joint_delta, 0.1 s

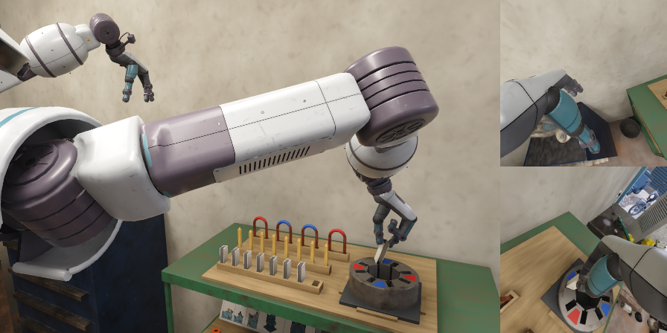R joints -36 116 26 83 84 -63 103, 684 -693 157, 6 23 -97, 10 -97 -22, 3, tips 22 40 153, 25 71 155, 8 56 78. L joints 128 40 -79 88 -101 91 -134, 771 179 592, 0 0 -100, -100 0 0, 119, tips 21 14 152, 30 -130 154, 6 -130 154. Torso joints 528. Base. Camera -310 -597 582, 93 30 -20, 30 -95 -3

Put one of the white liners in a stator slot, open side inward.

R498518491511476492530498t501509498i501491497m500500500 B500500500
